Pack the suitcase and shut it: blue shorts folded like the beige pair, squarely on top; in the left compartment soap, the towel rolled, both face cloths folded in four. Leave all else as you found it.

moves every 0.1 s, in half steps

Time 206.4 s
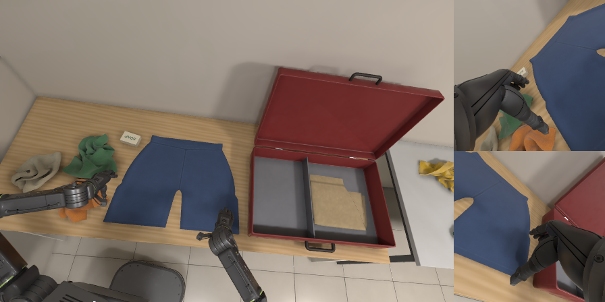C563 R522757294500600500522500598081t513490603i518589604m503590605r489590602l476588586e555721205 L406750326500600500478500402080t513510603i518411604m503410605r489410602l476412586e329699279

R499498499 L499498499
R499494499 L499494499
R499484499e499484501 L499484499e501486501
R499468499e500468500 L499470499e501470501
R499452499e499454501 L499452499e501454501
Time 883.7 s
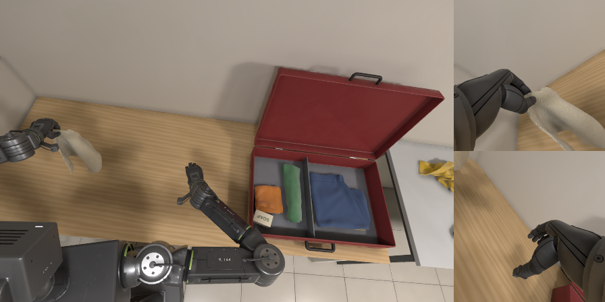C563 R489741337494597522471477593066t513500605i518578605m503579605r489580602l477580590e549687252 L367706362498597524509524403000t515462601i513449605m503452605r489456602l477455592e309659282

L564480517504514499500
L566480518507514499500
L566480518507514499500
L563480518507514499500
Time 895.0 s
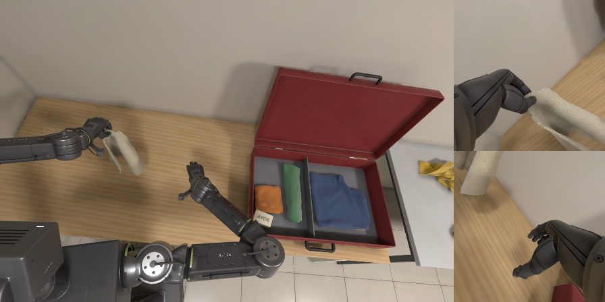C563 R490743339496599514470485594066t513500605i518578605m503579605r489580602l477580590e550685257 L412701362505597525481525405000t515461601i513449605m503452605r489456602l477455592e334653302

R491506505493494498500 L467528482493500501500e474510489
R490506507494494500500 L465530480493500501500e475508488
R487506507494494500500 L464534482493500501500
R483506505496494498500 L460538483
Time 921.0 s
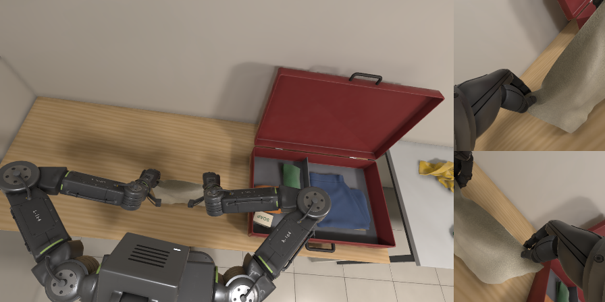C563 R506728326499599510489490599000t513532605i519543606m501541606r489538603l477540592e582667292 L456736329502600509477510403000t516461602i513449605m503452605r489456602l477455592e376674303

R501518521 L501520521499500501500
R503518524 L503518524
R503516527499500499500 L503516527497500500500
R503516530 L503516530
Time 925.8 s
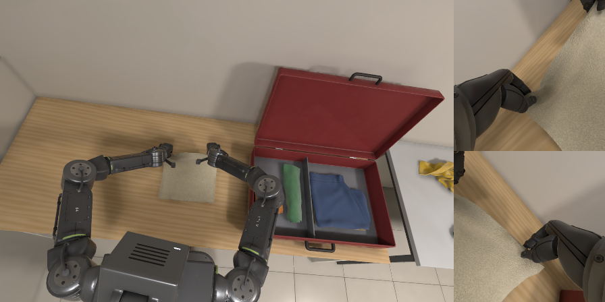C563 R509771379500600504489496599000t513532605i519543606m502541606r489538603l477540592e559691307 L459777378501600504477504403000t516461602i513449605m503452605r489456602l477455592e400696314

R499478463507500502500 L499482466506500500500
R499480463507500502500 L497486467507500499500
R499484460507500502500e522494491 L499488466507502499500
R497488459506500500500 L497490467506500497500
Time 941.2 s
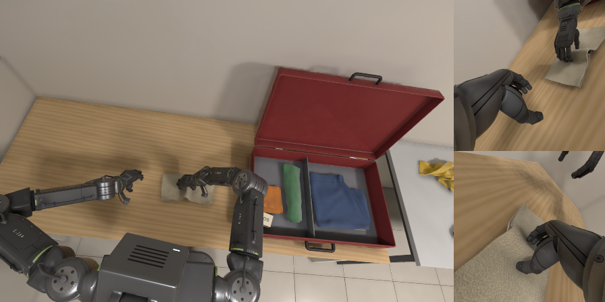C563 R484792341500600500400500506049t513508604i517570605m504571605r489572602l477573592e542690312 L429760333500600500453500412049t512492604i517429605m503430605r489429602l477427592e357683281

Rt500490499i501506500m499503501
Rt500500501i501500500m500501500r500495500l500496500
Rt501516500i500493500m500497500r500494500l500494500
Rt502529497i500486499m500493499
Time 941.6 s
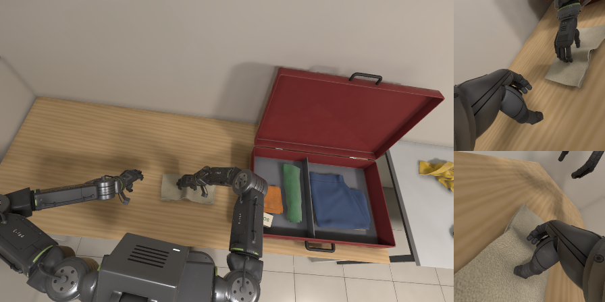C563 R484792341500600500400500506055t513504605i518571605m503571605r489568602l477569592e542690312 L429760333500600500453500412049t512492604i517429605m503430605r489429602l477427592e357683281

Rt503537492i500481498m500491499
Rt502531491i500481497m500489499r500496500l500497500
Rt501517494i500486497m500490499r500491500l500492500
Rt499501501i500492499m500493500r500490500l500490500
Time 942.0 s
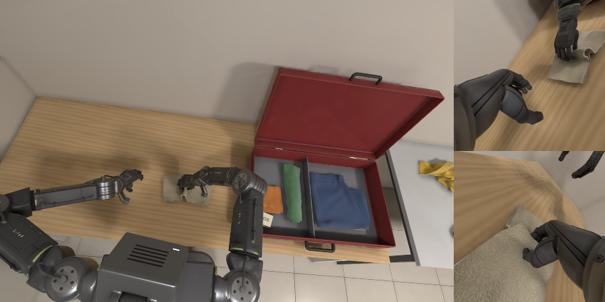C563 R483792341500600500400500506009t514536599i518556604m503560604r489563602l477564592e542690312 L429760333500600500453500412049t512492604i517429605m503430605r489429602l477427592e357683281

Rt499498502i500494499m500496500l500493500
Rt499491503i500499500m500500501r500499500l500499500
Rt499485504i500506501m500504502r500505500l500505500
Rt499483503i500508501m500505501r500506500l500507500
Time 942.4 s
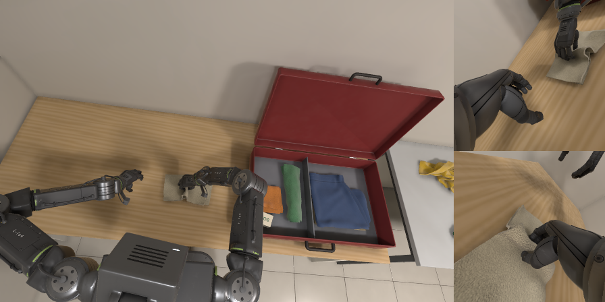C563 R484792341500600500400500506015t514529602i518555604m503558604r489558602l477559592e542690312 L429760333500600500453500412049t512492604i517429605m503430605r489429602l477427592e357683281

Rt499484502i500509501m500506501r501506500
Rt499487501i500508501m500506501r501503500
Rt499489501i500507501
hold
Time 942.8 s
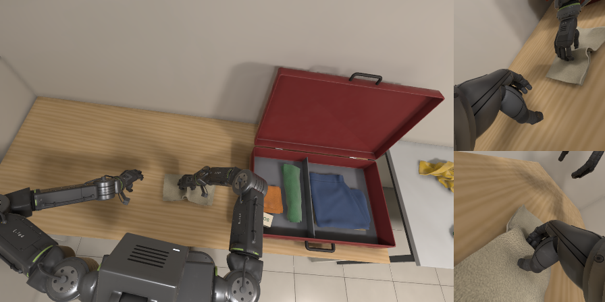C563 R484792341500600500400500507035t513515604i518562605m503563605r490563602l477565592e542690312 L429760333500600500453500412049t512492604i517429605m503430605r489429602l477427592e357683281

Rt500501500i500501500m500501500r500495500l500496500
Rt501516498i500493499m500497500l500495500
Rt502528493i500487497m500494499
Rt503534488i500483496m500491498
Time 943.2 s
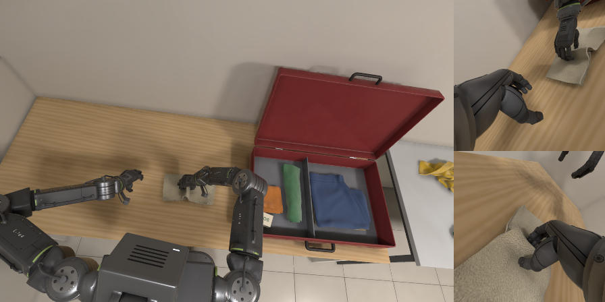C563 R484792341500600500400500506023t513524603i518558604m503561604r490559602l477560592e542690312 L429760333500600500453500412049t512492604i517429605m503430605r489429602l477427592e357683281

Rt503526489i499485496m500492498r500497500l500497500
Rt502516493i499488497m500493499r500495500l500496500
Rr500495500l500495500
Rt503517492i500487496m500493498r500495500l500496500
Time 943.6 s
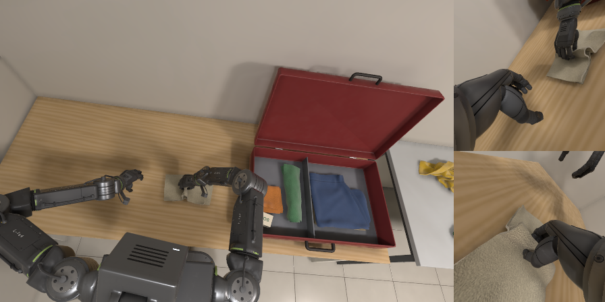C563 R484792341500600500400500506007t513535601i517554604m503555604r490555602l477556592e542690312 L429760333500600500453500412049t512492604i517429605m503430605r489429602l477427592e357683281

Rt503518491i500486495m500492498r500495500l500496500
Rt503519491i500485495
Rl500498500
Rt503519490m501493498r500497500l500498500
Rt503520490i499484495m501492498
Rr500497499
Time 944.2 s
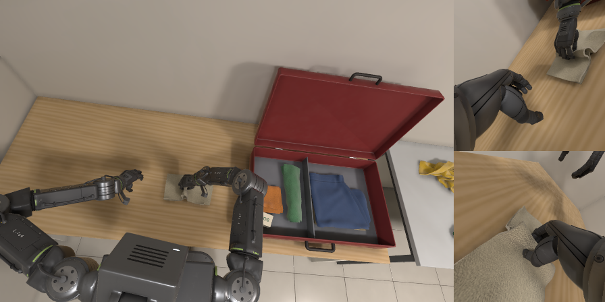C563 R483792341500600500400500506005t513536601i517553605m504553605r490552603l477551592e542690312 L429760333500600500453500412049t512492604i517429605m503430605r489429602l477427592e357683281

Rr500497499l500499500
Rt503521489i499483494m500491497r500496499l500498500
hold
Rt503522489
Ri500482494
Rr500497500l500499500
Rt504523488i500482493m500491497
R503498497r500496499l500499500
R503490497i500481493e507496499
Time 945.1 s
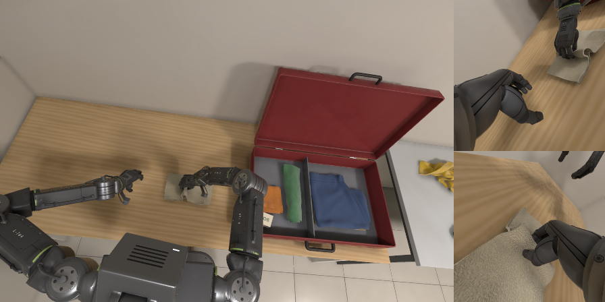C563 R484792341500600500400500506004t513535602i516553605m503552605r489549603l477548592e542690312 L429760333500600500453500412049t512492604i517429605m503430605r489429602l477427592e357683281

R504482499m501491496l500499500e510488499
R503474497t504524487e511486500
R501466499m501491496l500499500e511478500
R501458499r500497500e511470500
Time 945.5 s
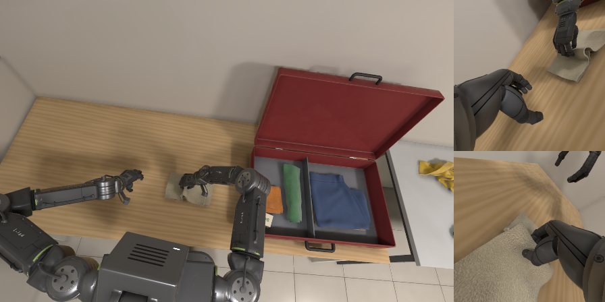C563 R484788341500600500400500507004t513535602i518553606m504552605r489547602l477547592e544688312 L429760333500600500453500412049t512492604i517429605m503430605r489429602l477427592e357683281

R501452499e511464500
R501448499i499480492m500490496e516466499
R503458497e514470498
R501472499l500499500
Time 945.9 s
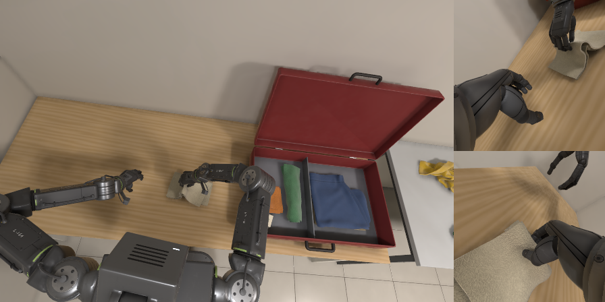C563 R484781341500600500400500506004t513535602i516553606m503551605r489546603l477547592e546682312 L429760333500600500453500412049t512492604i517429605m503430605r489429602l477427592e357683281

Rt504525487
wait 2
Rt504525486
hold
R503500497
R503508497
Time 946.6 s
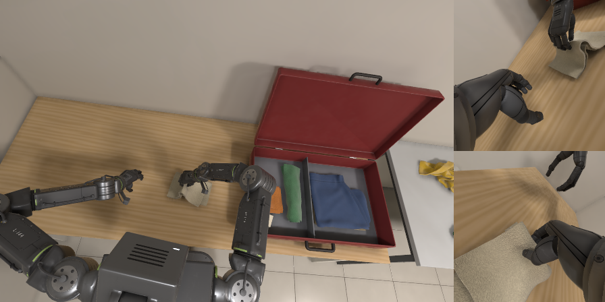C563 R484780341500600499400500506004t513536603i516553606m503551605r489546603l477546592e546681312 L429760333500600500453500412049t512492604i517429605m503430605r489429602l477427592e357683281

R503520497
R500528497
R500532497e499538499
R500532497e500538497
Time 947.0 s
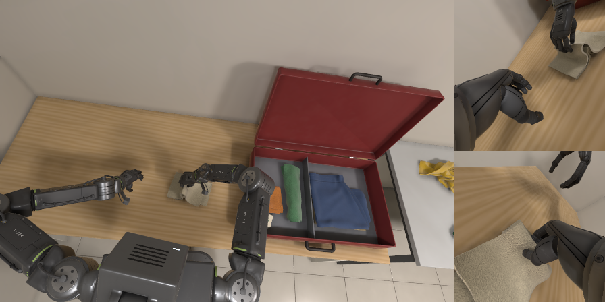C563 R484784341500600499400500506004t513536602i516553606m503551605r489546603l477546592e546684312 L429760333500600500453500412049t512492604i517429605m503430605r489429602l477427592e357683281

R501532499503500500500e502536496
R503528497e502532496
R501524499e502530496
R501520499
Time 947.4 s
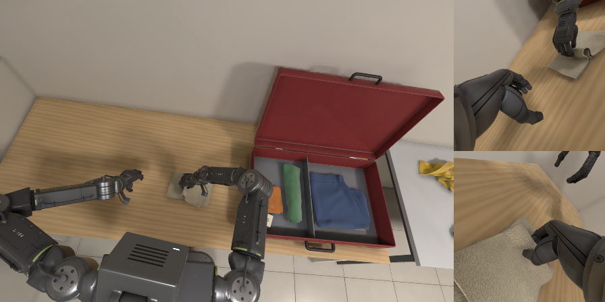C563 R484789341500600500400500506004t513536602i516553606m503551605r489546603l477546592e546690311 L429760333500600500453500412049t512492604i517429605m503430605r489429602l477427592e357683281

R503520497
R503522497i501479492m501490496
R501520499
R500514497r501498499
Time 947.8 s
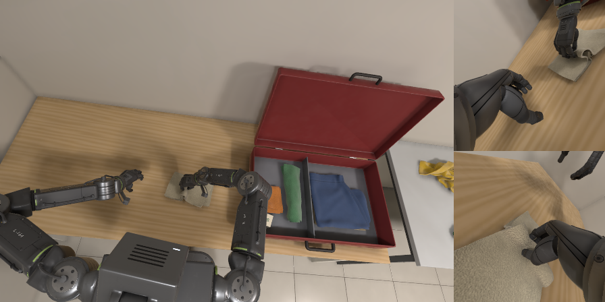C563 R484792341500600500400500506004t515535603i523551606m503551606r489546603l477546592e546693311 L429760333500600500453500412049t512492604i517429605m503430605r489429602l477427592e357683281

R502508496t502526486m500489495l500499500
Ri492482493
hold
Ri494482492 L503500500
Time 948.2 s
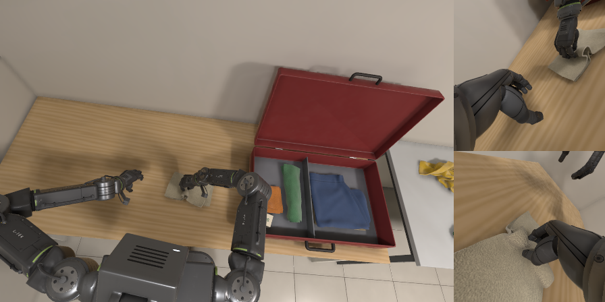C563 R484792340500600500400500506004t512535603i518551606m502551605r490545602l477545592e546693311 L429760333500600500453500412049t512492604i517429605m503430605r489429602l477427592e357683281

Ri499480492
hold
Ri495482492
Rt503526486m501490496r500499500
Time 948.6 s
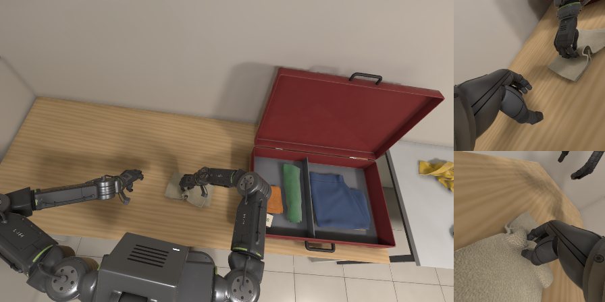C563 R484792341500600501400500506003t514534603i523550606m503550605r490545602l477545592e546693311 L429760333500600500453500412049t512492604i517429605m503430605r489429602l477427592e358683281

Rt501516493i494489495m501494497r500502500l500503500
Rt499500499i495497498m501500499r500506500l500505500
Rt499492502i496502500m501502500r500507499l500507500
R501506499t500491501i497502499r500507500l500507500
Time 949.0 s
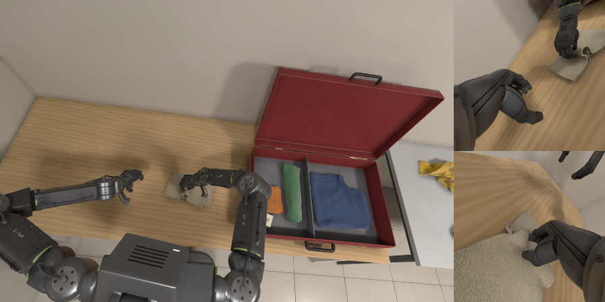C563 R484792341500600500400500506007t512532603i519552606m503551605r490549602l477550592e546693311 L429760333500600500453500412049t512492604i517429605m503430605r489429602l477427592e357683281

Rt501492502r500504500
Rt501491501i498504500m500505501r500504500l500505500
Rt501491501i499505500m500506501r500503500l500504500
Rt501492501m500506501
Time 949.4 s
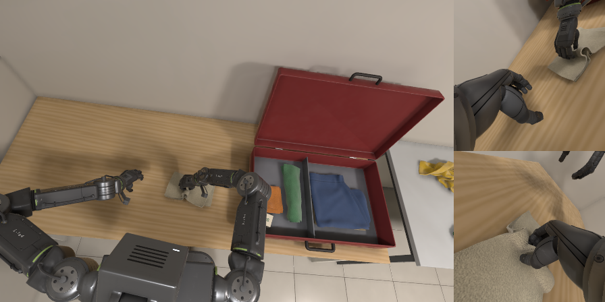C563 R484792341500600500400500506016t513524604i517553605m503553605r490554602l477556592e546693311 L429760333500600500453500412049t512492604i517429605m503430605r489429602l477427592e358683281

Rt500493501i500504501m500506501
Rt500492500i500507501m500508501r500503500l500503500
Rm500508501r500503500
Rt500491500i500509500m500510501r500505500l500505500
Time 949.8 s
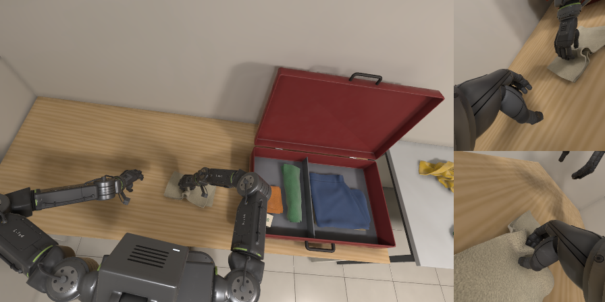C563 R484792341500600501400500506027t513519604i517558605m503558605r490557602l477559592e546693311 L429760333500600500453500412049t512492604i517429605m503430605r489429602l477427592e358683281

Rt500492500i500508500m500509501r500504500
Rt500491500i500510500m500511501r500506500l500506500
Ri500508500m500509501r500504500l500504500
Rt500492499i500510500m501511500r500505500l500505500
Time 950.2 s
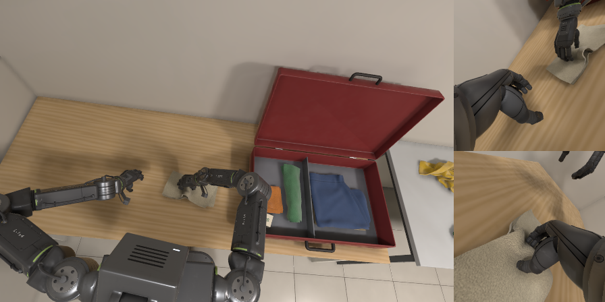C563 R484792341500600501400500506041t513512604i517566605m503566605r490563602l477565592e546694311 L429760333500600500453500412049t512492604i517429605m503430605r489429602l477427592e358683281

hold
Rt500491499i500509500m501511500r500505500l500505500
Rt500492500
Rt500491501i500509500m500510501r500506500l500506500
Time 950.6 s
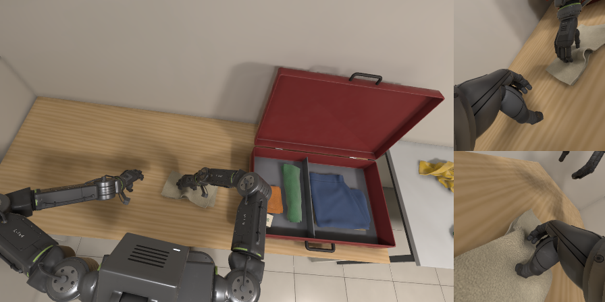C563 R484792341500600501400500506055t513506603i517573605m504574604r490569602l477570592e546694311 L429760333500600500453500412049t512492604i517429605m503430605r489429602l477427592e357683281

Rt500494501i500505500r500503500l500503500
Rt500506501i500495501m500498501r500497500l500497500
Rt501519499i500487500m500493500
Rt502530496i500481499m500489500
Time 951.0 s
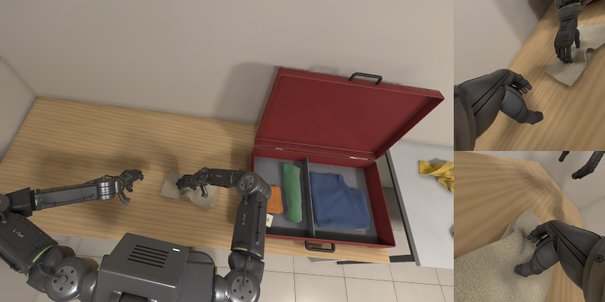C563 R484792341500600501400500506054t513507605i517573605m504574605r490569602l477570592e546694311 L429760333500600500453500412049t512492604i517429605m503430605r489429602l477427592e357683281

Rt502531494i500481498m500490499
Rr500499500l500499500
Rt500499500i500499500m500501500r500502500l500502500
Rt499479504i500511501m500507501r500506500l500506500
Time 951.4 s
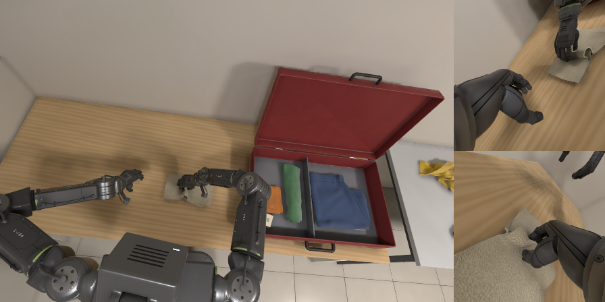C563 R483792341500600500400500506017t514533601i518560605m504565604r490567602l477569592e546694311 L429760333500600500453500412049t512492604i517429605m503430605r489429602l477427592e357683281

Rt499472504i500515501m500509501r500508500l500507499
Rt499473502i500516500m500510501r500508500
Rt499478500i500513500m500508501r500504500l500502499
Rt499483498i500510499
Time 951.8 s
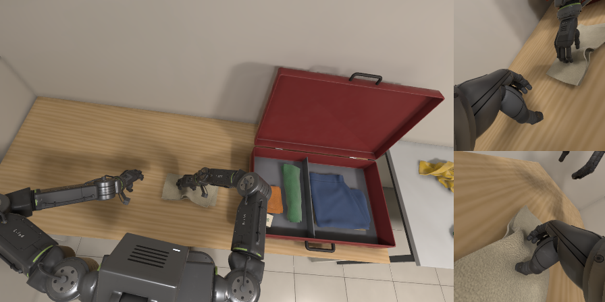C563 R484792341500600500400500506055t513506605i518573605m504575605r490575602l477573592e546694311 L429760333500600500453500412049t512492604i517429605m503430605r489429602l477427592e357683281

Rl500503499
Rt500488498i500509499m499506500r500503500l500506498
Ri500508499
Rt500492499i500510499m499509500r500505500l499506498
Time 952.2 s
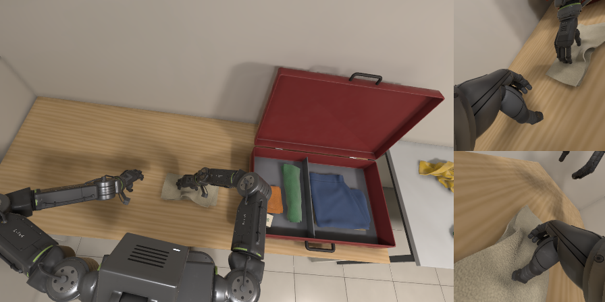C563 R484792341500600501400500506072t513494603i517580605m503578605r490577602l477578591e546694311 L429760333500600500453500412049t512492604i517429605m503430605r489429602l477427592e358683281

Rm500508500
Rt500495499i501509498m500510500r500505500l500504498
Rt500497500i501506499m500509500
Rt500497500i501506499m500510500r500504500l500504498
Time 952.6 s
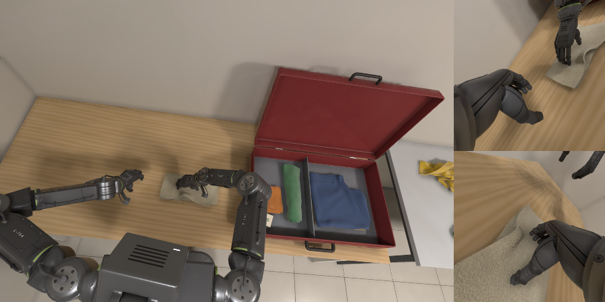C563 R484792341500600501400500506081t512489603i518588604m503584605r489583602l477581589e546694311 L429760333500600500453500412049t512492604i517429605m503430605r489429602l477427592e357683281

Rt500499500i500503500
Rt500501500i500500501
Rt501502501i500498501
Rt500507502i500495502m500502500r500497500l500499501
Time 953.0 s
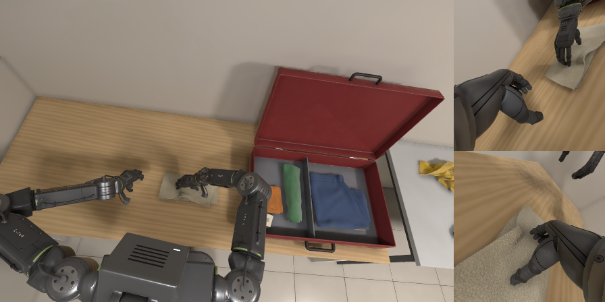C563 R484792341500600501400500506081t512489603i518590604m503588605r489585602l477583588e546694311 L429760333500600500453500412049t512492604i517429605m503430605r489429602l477427592e357683281

Rt501516504i500491503m500497501r500496500l500498501
Rt501524503i499487503m500494500
Rt501530502i499484503m500492500
Rt501524500
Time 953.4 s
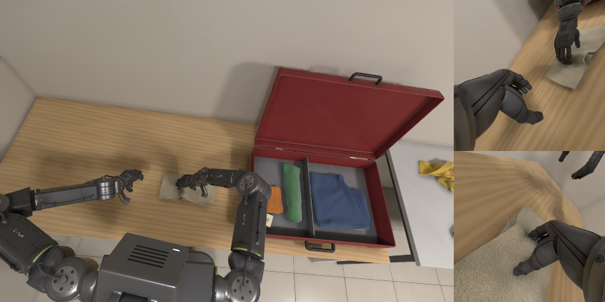C563 R484792341500600501400500506063t512506607i517580607m503583605r489581602l477582589e546693311 L429760333500600500453500412049t512492604i517429605m503430605r489429602l477427592e357683281

Rt501514499i500493501r500498500l500499501
Rt501500499i500498500r500497500l500498501
Rt501507497i500486498m500486500r500493500l500494502
Rt501506498i500488499r500490500l499494502
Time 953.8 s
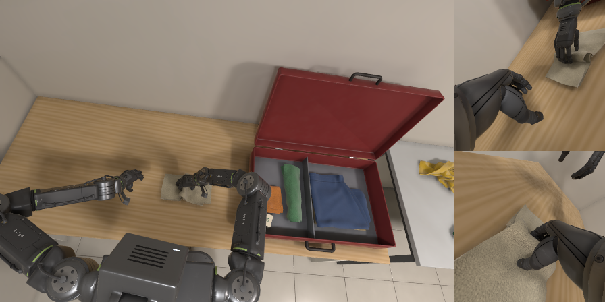C563 R483792341500600500400500506048t513516606i517575607m503578605r490578602l477579590e546693311 L429760333500600500453500412049t512492604i517429605m503430605r489429602l477427592e357683281

R503500497t500502499i500492499m500491500r500494500l499497501 L497498497
R501492499t500488501i500506500m500505500r500503500l500503499 L490496495
R500484497t500478500i501514499m500513500r500510500l500507497 L485494495
R499480499t500477500i501515499m500513500r500510500l500507497 L480492494
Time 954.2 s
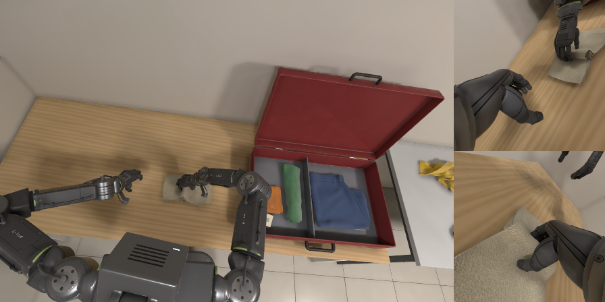C563 R484791341500600500400500506051t513510605i517573606m503574605r489577602l477578590e546692311 L428759333500600500453500412049t512492604i517429605m503430605r489429602l477427592e357683280

R496476498t500481498i500512498m501510499l500504498 L479492492
R494474497t500498500i500500499m501498500r500498500l500497502 L478492493
R490474498t500504500i500495500m500495500r500495500 L475492493
R487474498i500493500e493486504 L472490493
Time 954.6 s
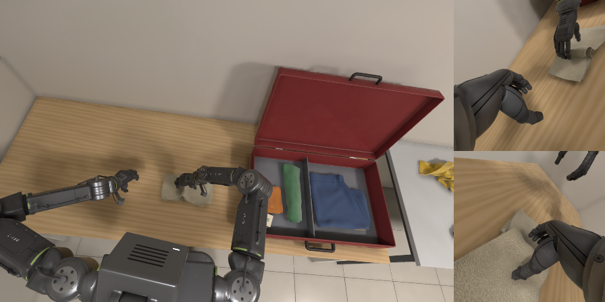C563 R482788341500600501400500506070t513498605i518580605m504579605r490579602l476579590e546689312 L424758332500600500452500412049t512492604i517429605m503430605r489429602l477427592e355683275

R482474501t500504500m500496500r500497500e490488504 L468490494
R479472501t499500500i500498500m500499500e490490504 L465488491
R479472501t500510501i500493501m500496500e490490504 L463488493
R477472502t500502500i500499501m500499500 L463488493
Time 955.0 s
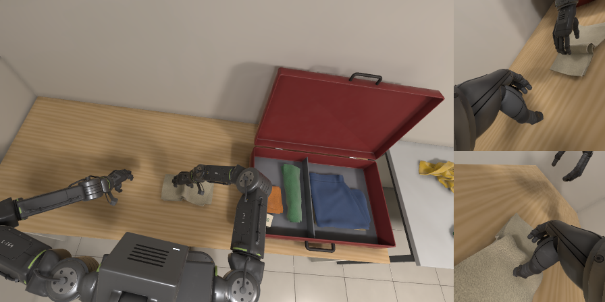C563 R479783341500600500400500506061t512502605i518575605m503576605r490577602l476578591e545686312 L418757331500600500452500412049t512492604i517429605m503430605r489429602l477427592e352682269

R476472500t500508500i500495500m500498500 L463488493
R473476500t500495499i500500499m500499500r500499500l500496501 L463488493
R470480500t500501499i500494499m500495500r500493500l500492501 L465488491
R469486502t500506499i500495500r500489500e479502503 L468490492
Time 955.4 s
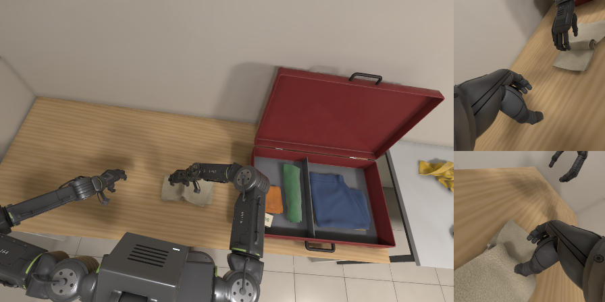C563 R475780342500600500400500506055t513504605i518571605m503573605r490575602l477574592e542683313 L412755330500600500452500412049t512492604i517429605m503430605r489429602l477427592e350682263

R466490501t500510500i500494501m500495500l500495500e480508502 L469490493
R463496501t500505500m500495500r500495500l500496500e477516502 L471492495
R463498501t500504500i500497500m500495500r500498500e479518501 L471492495
R462498503t500507499i500495499m500498499e474522502 L472492493
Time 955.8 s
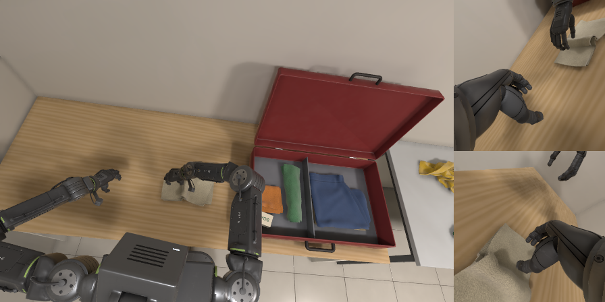C563 R469779342500600500400500506041t513512604i518565606m503567605r490566602l477567592e538685313 L407754330500600500452500412049t512492604i517429605m503430605r489429602l477427592e349683257

R462498500t500499500i500499500m500499500e476518500 L471492492
R463498501t500500501m500499500e476520500 L471492492
R462498500t500498500e477522499 L469492493
R463498501i500501500e477524499 L471492495
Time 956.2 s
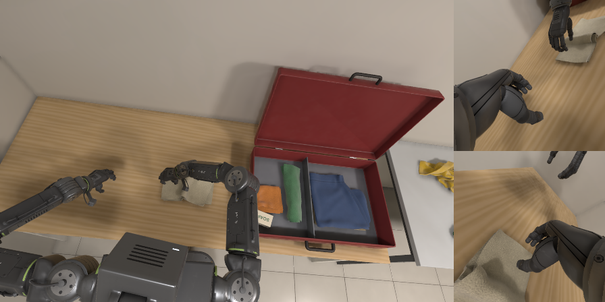C563 R462778343500600500400500506039t513514605i518564606m503565605r490565602l477567592e534688313 L402753329500600500452500412049t512492604i517429605m503430605r489429602l477427592e348683252

R472500502 L479494495
hold
hold
R500498497
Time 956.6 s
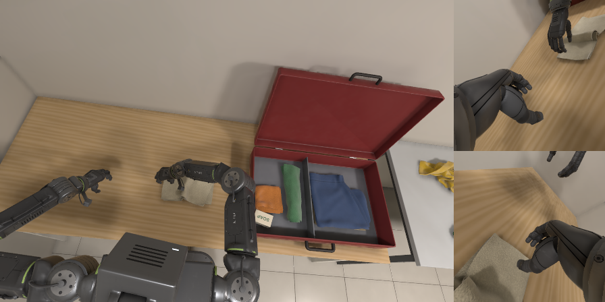C563 R458779343500600500400500506038t513514604i518565606m503565605r490565602l477567592e532690313 L399752328500600500453500412049t512492604i517429605m503430605r489429602l477427592e348684250

hold
hold
R499516499t500496500i500504500m500504500r500504500l500504500
R496534498499500499500e490542493
R494550497e485556489
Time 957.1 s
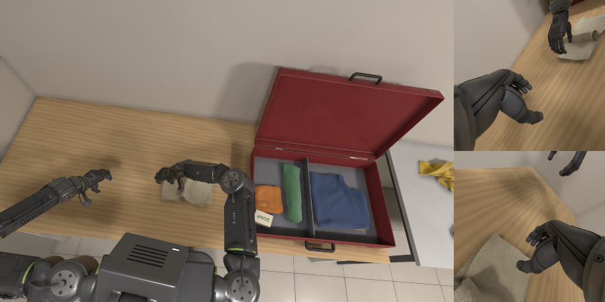C563 R458781343500600500400500506043t513512604i518567606m503568605r490568602l476570592e531692313 L399752328500600500453500412049t512492604i517429605m503430605r489429602l477427592e348684250

R493554495500500497500e481556488
R496546496
R497536497
R500526497
